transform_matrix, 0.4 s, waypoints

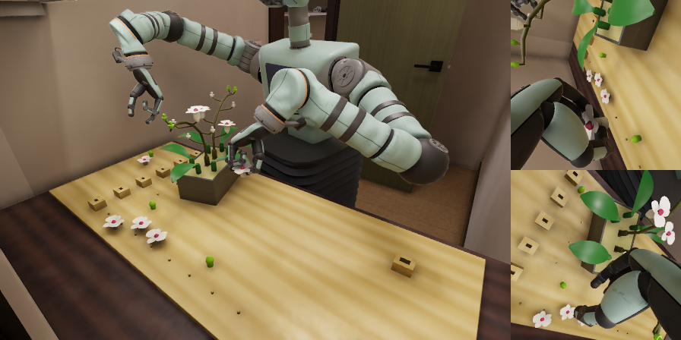R 575 -47 246, 62 19 -76, -78 19 -59, 17, tips 13 19 105, 12 61 105, 6 36 62. L 480 266 175, 39 30 -87, -50 86 8, 4, tips 15 -26 90, 15 -48 91, 5 -37 54. Base. Camera 759 692 474, -52 -70 -49, -80 61 -3
right matrix: -0.033 -0.784 0.619 0.575 -0.963 0.191 0.190 -0.047 -0.267 -0.590 -0.762 0.246; gripper: 0.017; thumb: 0.013 0.019 0.105; index: 0.012 0.061 0.105; middle: 0.006 0.036 0.062
left matrix: -0.777 -0.497 0.386 0.480 -0.404 0.864 0.300 0.266 -0.483 0.078 -0.872 0.175; gripper: 0.004; thumb: 0.015 -0.026 0.090; index: 0.015 -0.048 0.091; middle: 0.005 -0.037 0.054
base: 0.000 0.000 0.000

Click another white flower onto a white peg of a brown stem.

right matrix: -0.033 -0.785 0.619 0.575 -0.963 0.191 0.191 -0.047 -0.268 -0.590 -0.762 0.246; gripper: 0.018; thumb: 0.013 0.018 0.105
left matrix: -0.870 -0.090 0.486 0.452 -0.063 0.996 0.070 0.155 -0.490 0.030 -0.871 0.231; gripper: 0.000; thumb: 0.015 -0.029 0.089; index: 0.016 -0.045 0.090; middle: 0.005 -0.038 0.054
